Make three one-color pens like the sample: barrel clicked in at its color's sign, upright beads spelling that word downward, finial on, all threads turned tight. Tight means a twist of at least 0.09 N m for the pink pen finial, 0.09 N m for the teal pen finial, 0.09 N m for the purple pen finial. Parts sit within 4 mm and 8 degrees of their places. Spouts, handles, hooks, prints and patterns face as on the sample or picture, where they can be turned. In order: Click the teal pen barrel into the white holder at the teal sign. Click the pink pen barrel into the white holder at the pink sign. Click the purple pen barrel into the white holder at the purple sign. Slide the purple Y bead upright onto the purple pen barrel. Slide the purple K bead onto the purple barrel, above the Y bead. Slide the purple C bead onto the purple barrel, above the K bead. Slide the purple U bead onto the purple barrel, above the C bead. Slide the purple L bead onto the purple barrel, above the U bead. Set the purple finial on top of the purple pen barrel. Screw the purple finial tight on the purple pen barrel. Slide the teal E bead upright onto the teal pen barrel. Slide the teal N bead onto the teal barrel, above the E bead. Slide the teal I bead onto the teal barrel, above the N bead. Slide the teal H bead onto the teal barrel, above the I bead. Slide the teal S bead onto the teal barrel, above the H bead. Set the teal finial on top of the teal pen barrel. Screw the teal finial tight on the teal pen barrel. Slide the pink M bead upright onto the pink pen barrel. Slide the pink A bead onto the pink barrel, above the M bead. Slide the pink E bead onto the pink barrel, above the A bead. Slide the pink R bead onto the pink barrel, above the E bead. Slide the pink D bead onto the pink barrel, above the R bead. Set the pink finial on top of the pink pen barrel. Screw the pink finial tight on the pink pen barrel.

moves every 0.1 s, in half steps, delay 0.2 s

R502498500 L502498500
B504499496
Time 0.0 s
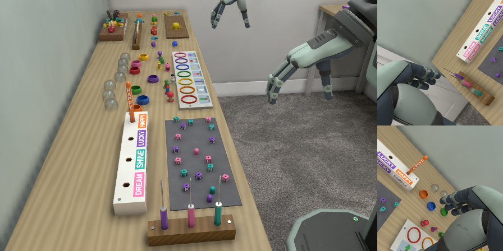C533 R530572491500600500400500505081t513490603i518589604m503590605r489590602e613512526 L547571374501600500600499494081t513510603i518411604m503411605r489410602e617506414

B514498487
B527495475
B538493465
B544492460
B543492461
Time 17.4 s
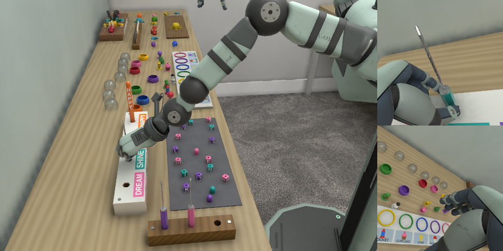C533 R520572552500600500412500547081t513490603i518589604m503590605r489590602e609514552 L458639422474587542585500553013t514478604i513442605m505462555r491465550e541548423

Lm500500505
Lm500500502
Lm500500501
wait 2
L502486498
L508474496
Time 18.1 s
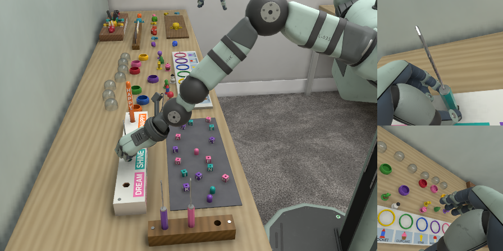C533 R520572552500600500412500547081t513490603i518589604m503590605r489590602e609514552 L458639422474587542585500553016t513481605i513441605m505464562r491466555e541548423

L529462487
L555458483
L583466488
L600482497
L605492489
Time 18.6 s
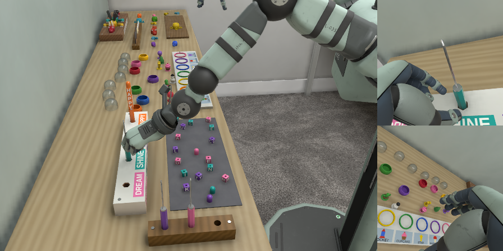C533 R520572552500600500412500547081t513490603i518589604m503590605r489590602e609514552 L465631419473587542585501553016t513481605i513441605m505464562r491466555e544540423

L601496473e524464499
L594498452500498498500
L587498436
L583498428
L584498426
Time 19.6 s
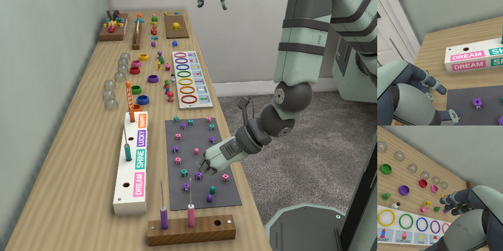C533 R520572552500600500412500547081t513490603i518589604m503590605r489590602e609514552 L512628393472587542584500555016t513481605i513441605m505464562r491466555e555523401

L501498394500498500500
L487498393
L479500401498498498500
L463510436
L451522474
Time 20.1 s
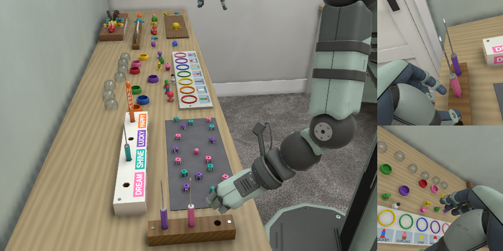C533 R520572552500600500412500547081t513490603i518589604m503590605r489590602e609514552 L513628366472587542583499556016t513481605i513441605m505464562r491466555e561525379

L458522502500498500500
L475514515
L491504514
hold
hold
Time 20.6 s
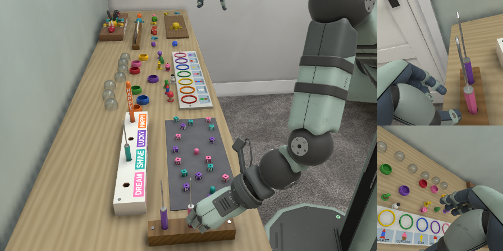C533 R520572552500600500412500547081t513490603i518589604m503590605r489590602e609514552 L503633362473587541582498557016t513481605i513441605m505464562r491466555e557532376

hold
hold
hold
L502498502
L502498504
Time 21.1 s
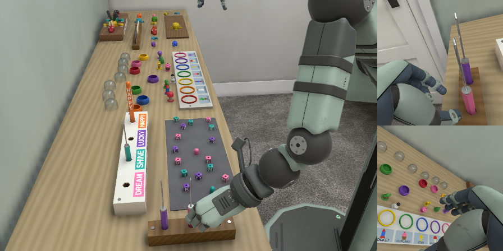C533 R520572552500600500412500547081t513490603i518589604m503590605r489590602e609514552 L503633362473587541582499557016t513481605i513441605m505464562r491466555e557532377

hold
hold
hold
L500500504
L496502510
L489506518
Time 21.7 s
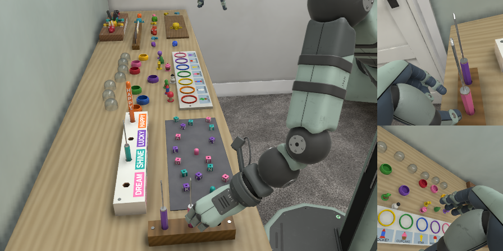C533 R520572552500600500412500547081t513490603i518589604m503590605r489590602e609514552 L503633362473587541582499557016t513481605i513441605m505464562r491466555e557531377

L487508523
L489506522
L493502516500500502500
L498500508
L502500502
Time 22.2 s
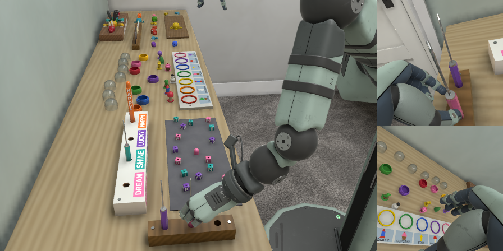C533 R520572552500600500412500547081t513490603i518589604m503590605r489590602e609514552 L500635367473587541582499557016t513481605i513441605m505464562r491466555e555532379

hold
Lt500497500
Lt500494500i500503501
hold
Lt500495500i500504500
Lt500495500i500507500
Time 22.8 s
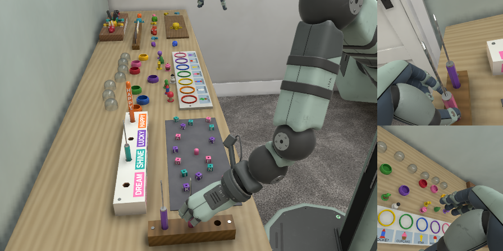C533 R520572552500600500412500547081t513490603i518589604m503590605r489590602e609514552 L500635367472587541582499557012t513477605i513442606m505464562r491466555e554533380

Lt500495500i500507500
Lt500495500i500506500
Lt500495500i501507500
Lt500496498i501506498
Lt500492497i501509497m500500498r500500498
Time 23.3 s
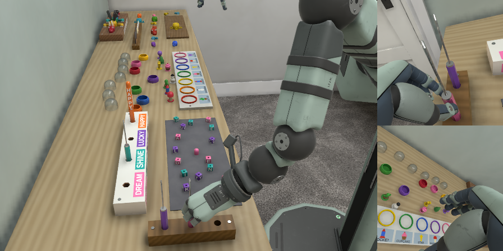C533 R520572552500600500412500547081t513490603i518589604m503590605r489590602e609514552 L500635367472587541582499557003t513472605i513449606m505463562r491466555e554533380

Lm500500497
Lt501489497i502509497r500500497
Lt501490497m500500497
Lm500500497r500500498
hold
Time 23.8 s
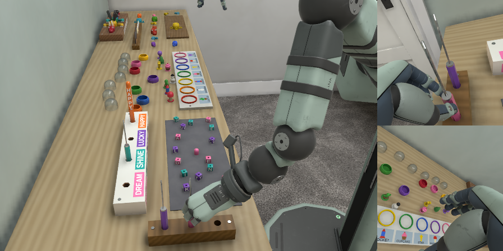C533 R520572552500600500412500547081t513490603i518589604m503590605r489590602e609514552 L500635367472587541582499557002t512471605i513450606m505463559r492466553e554533380

L502496500m500500497r500500498
L502486500
L502472502
L502450504i501510497m500499499r500499498
L498430510
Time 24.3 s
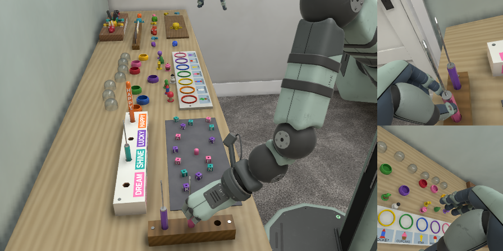C533 R520572552500600500412500547081t513490603i518589604m503590605r489590602e609514552 L500633367472587541582499557001t512471605i514450606m505463555r492466550e555532380

L488426535
L475436563
L454458578e494480582
L436482575t502491498i501510497r500499500
L425506565
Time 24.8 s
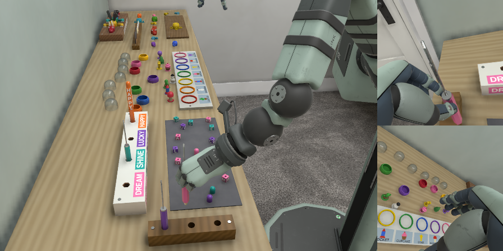C533 R520571552499600500412499547081t513490603i518589604m503590605r489590602e609514552 L496618376472587541582499557002t512471605i514450606m506462554r491465548e560521390

L417520554
L414526546
L414526542
L420520538
L428514533
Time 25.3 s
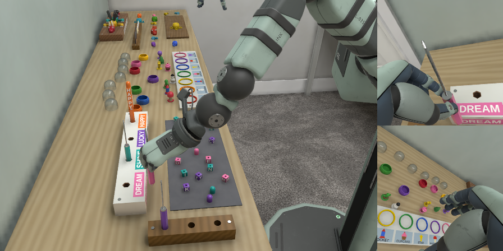C533 R520572552500600500412500547081t513490603i518589604m503590605r489590602e609514552 L475622391473587541582499557002t513471605i513450606m506462554r491464548e552527404

L447508522
L469504511
L488500503
hold
hold
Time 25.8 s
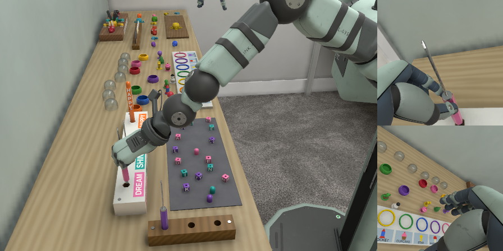C533 R520572552500600500412500547081t513490603i518589604m503590605r489590602e609514552 L460625397473587541582499557002t513471605i513450606m506462554r491464548e545537407

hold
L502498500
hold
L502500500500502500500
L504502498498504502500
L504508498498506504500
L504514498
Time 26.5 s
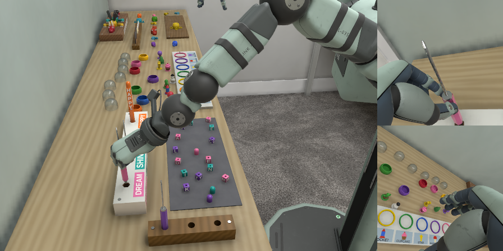C533 R520572552500600500412500547081t513490603i518589604m503590605r489590602e609514552 L460625397473587541583499556002t513471605i513450606m506462554r491464548e544537407

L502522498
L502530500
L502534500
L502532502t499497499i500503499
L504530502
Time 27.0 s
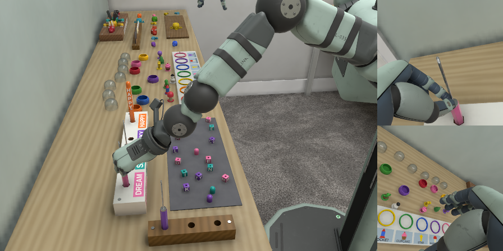C533 R520572552500600500412500547081t513490603i518589604m503590605r489590602e609514552 L460631396472587541584501554000t514466604i514457604m506462554r491464548e543541406

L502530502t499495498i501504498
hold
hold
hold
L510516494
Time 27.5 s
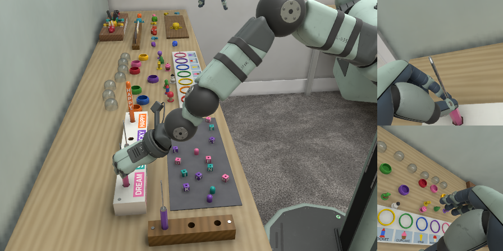C533 R521572552499600500412499547081t513490603i518589604m503590605r489590602e609515552 L459632397470586541584503554000t517467604i515457604m506462555r491464548e542543405

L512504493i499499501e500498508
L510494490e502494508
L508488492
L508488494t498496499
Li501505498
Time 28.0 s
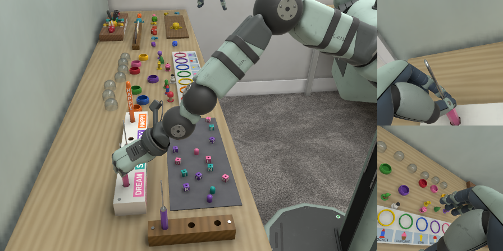C533 R520572552500600500412500547081t513490603i518589604m503590605r489590602e609514552 L459631398472587541584501554000t516465603i514456604m506462555r491464548e542542407

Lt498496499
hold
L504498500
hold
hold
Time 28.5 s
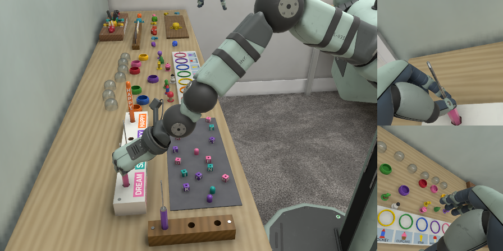C533 R520572552500600500412500547081t513490603i518589604m503590605r489590602e610514552 L460630398473587541584501554000t515466604i514455605m506462555r491464548e542541407

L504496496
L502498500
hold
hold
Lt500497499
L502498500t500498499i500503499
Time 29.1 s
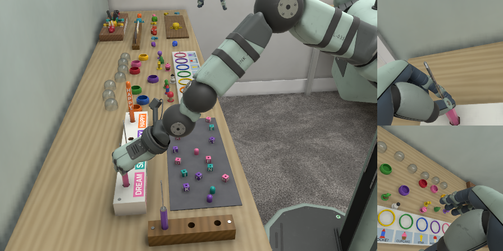C533 R520572552500600500412500547081t513490603i518589604m503590605r489590602e610514552 L459631398473587541584501554000t514465604i514457604m506462555r491464548e542541407

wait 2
Li501502499
Lt500499498
Lt500501499i500499500
Lt500503500i500497501
Lt500503500i499496501
Lt500503500
Li499497500
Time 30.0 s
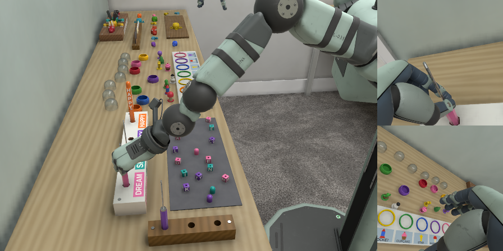C533 R520572552500600500412500547081t513490603i518589604m503590605r489590602e609514552 L459631398473587541584501554000t514466603i515455604m506462555r491464548e542541407

Lt499506501i499493501m500501503r500501503
Lt499509501i499489501m500501504r500501504
Lt499512501i499487501m500499504r500501505
Lt499509501m500499503r500501504
Lm500500502r500501503
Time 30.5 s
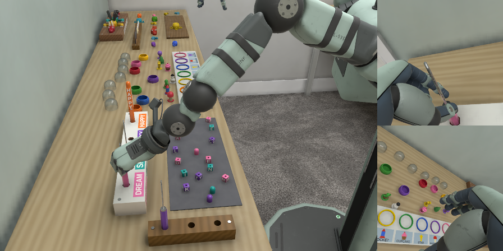C533 R520572552500600500412500547081t513490603i518589604m503590605r489590602e609514552 L459631398473587541584501554007t513474603i513446606m506463558r492465551e542541407

Lm500500502
Lr500500501
Li500501500m500500501
hold
Lm500501501
Lt500499500i500501500
hold
Lm500500501
Li500501499
L504498498
Li500501500
hold
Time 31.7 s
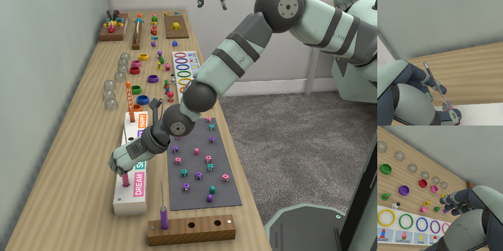C533 R520572552500600500412500547081t513490603i518589604m503590605r489590602e609514552 L459631398473587541584501554016t513480604i513441605m506463562r492466555e542541407

hold
hold
L506484492
L515468485
L535456478
L559454479
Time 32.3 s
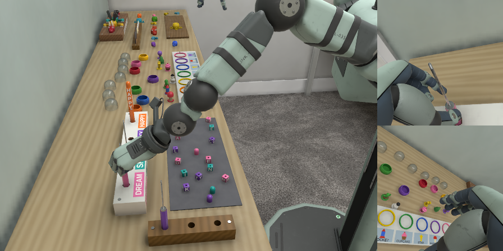C533 R520572552500600500412500547081t513490603i518589604m503590605r489590602e609514552 L460629397473587541584501554016t513480604i513441606m506463562r492466555e543540407

L583466486
L600482495
L605496485
L600506465
L589512438502498498500
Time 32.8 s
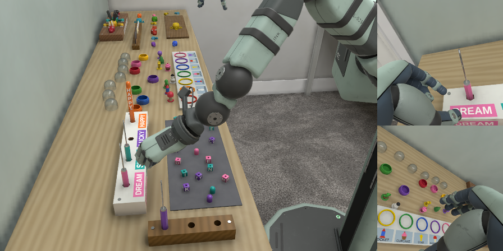C533 R520572552500600500412500547081t513490603i518589604m503590605r489590602e609514552 L479621393472587541584501554016t513480604i513441606m506463562r492466555e551527406

L576514421
L558514409e509510428
L541516400500498498500
L515518395500498498500
L493520400
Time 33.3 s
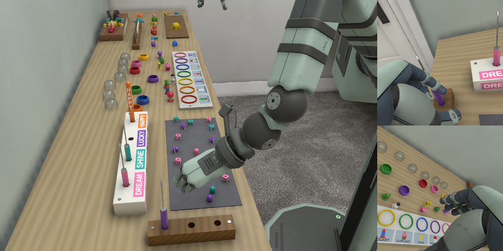C533 R520571552500600500412500547081t513490603i518589604m503590605r489590602e609514552 L498624375472587541583500555015t513480604i513441606m506463562r492466555e557523391

L467526434500498498500
L451532472
L456528504
L473516517
L491504516
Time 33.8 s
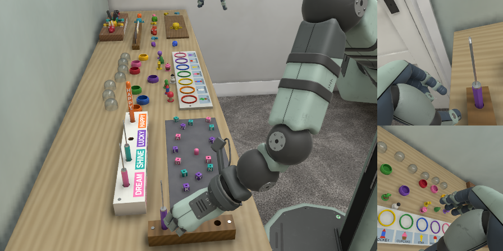C533 R520572552500600500412500547081t513490603i518589604m503590605r489590602e609514552 L492631357473587541583499556015t513480604i513441606m506463562r492466555e555533378

L500498506
hold
hold
L498502508
L493506516
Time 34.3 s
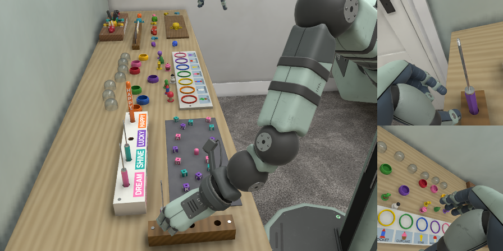C533 R520571552499600500412499547081t513490603i518589604m503590605r489590602e609514552 L489632359473587541582499557015t513480604i513441606m506463562r492466555e553536379

L489510524
L487512527502500502500
L487508525
L491504518
L496500510
